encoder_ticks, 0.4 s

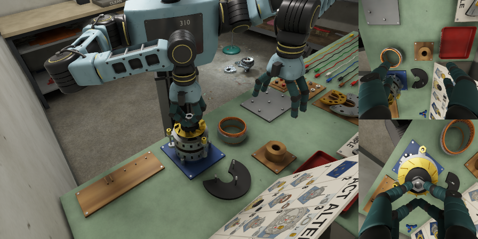R joints 89 19 -80 103 -89 99 -166, 403 -5 167, 0 0 -100, 35 94 0, 16, tips 19 -16 130, 19 16 130, -19 4 126, -19 -4 126. L joints 134 56 -123 111 -67 87 77, 432 244 219, 0 0 -100, 87 48 0, 108, tips 19 62 131, 19 -62 132, -19 -62 132, -19 62 131. Torso joints 697. Base. Camera 917 -51 611, -76 3 -65, 11 99 -9
3066,2268,1135,3220,1038,3180,163,16,19,-16,130,19,16,130,-19,4,126,-19,-4,126,3578,2686,647,3315,1290,3037,2919,108,19,62,131,19,-62,132,-19,-62,132,-19,62,131,697,0,0,2048

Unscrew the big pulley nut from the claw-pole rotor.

3067,2267,1136,3218,1039,3181,165,2,19,3,120,19,-14,110,-19,-17,110,-19,17,110,3577,2686,647,3315,1290,3037,2919,109,19,62,131,19,-62,131,-19,-62,131,-19,62,131,697,0,0,2048
